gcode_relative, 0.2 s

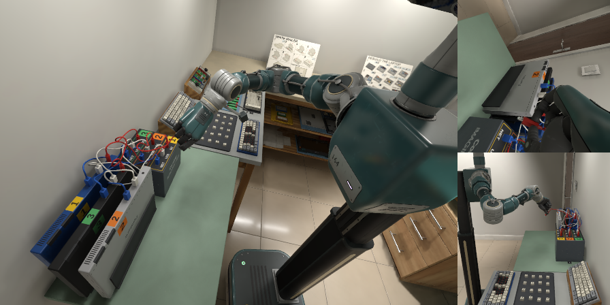R 496 -168 269, 54 -12 -84, 23 97 1, 0, tips 17 35 106, 19 55 108, 7 45 63, -10 43 56, -22 42 51. Base. Camera 440 329 716, -14 -72 -68, -99 4 16

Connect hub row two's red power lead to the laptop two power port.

G91 G1 X8.5 Y4.9 Z12.9 A-0.5 B-3.7 C2.6 S0.0
